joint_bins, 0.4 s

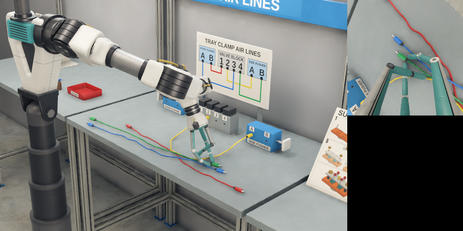R joints 41 72 -64 101 -132 81 115, 417 -505 15, 6 -41 -91, -14 90 -42, 45, tips 0 53 154, 14 8 200, -15 8 200. Torso joints 492. Base. Camera -1097 -1633 980, 70 61 -38, 66 -75 0

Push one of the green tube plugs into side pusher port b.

128 128 128 129 128 128 129 28 128 128 128 120 124 124 138 124 123 128 128 128 128
